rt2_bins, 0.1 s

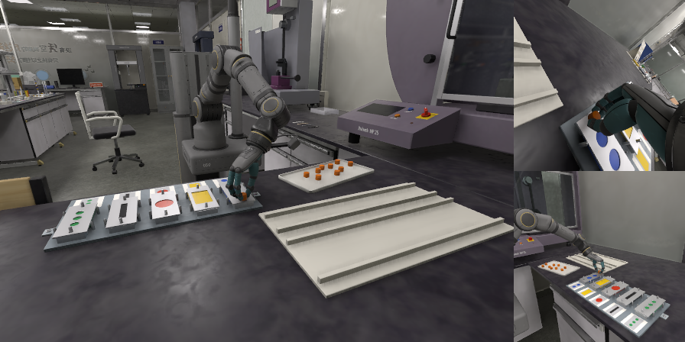R 595 -36 839, 4 -7 -100, 34 -94 8, 11, tips 13 28 104, 17 52 105, 4 51 105. Base. Camera 1146 -219 1112, -87 34 -35, 37 93 -1

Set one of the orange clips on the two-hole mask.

0 128 128 128 128 128 128 255 128 127 128 128 129 128 128 128 128 128 128 128
